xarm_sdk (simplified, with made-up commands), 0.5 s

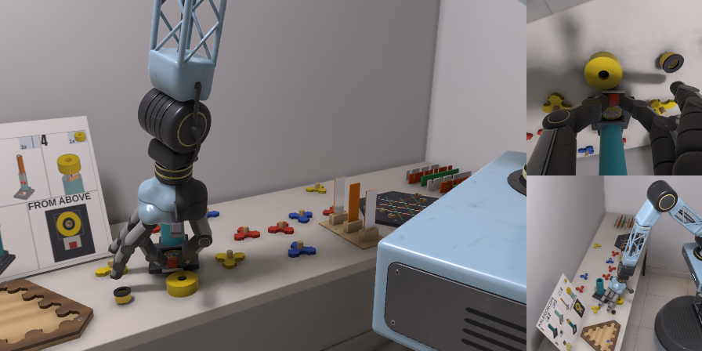R 648 79 48, 28 -10 -96, 60 79 9, 12, tips 0 -19 175, 30 94 177, 0 17 178, -30 103 174. Camera 39 507 424, 64 -71 -30, -75 -66 -2
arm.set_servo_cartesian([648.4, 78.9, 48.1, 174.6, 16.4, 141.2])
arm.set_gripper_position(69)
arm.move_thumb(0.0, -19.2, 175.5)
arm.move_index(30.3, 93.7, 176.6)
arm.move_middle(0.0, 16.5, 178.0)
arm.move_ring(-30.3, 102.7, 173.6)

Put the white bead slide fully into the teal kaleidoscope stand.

arm.set_servo_cartesian([648.4, 75.8, 45.3, 174.1, 17.9, 141.5])
arm.set_gripper_position(0)
arm.move_thumb(0.0, -11.7, 172.9)
arm.move_index(30.3, 94.5, 176.7)
arm.move_middle(0.0, 3.5, 173.0)
arm.move_ring(-30.3, 107.5, 170.2)
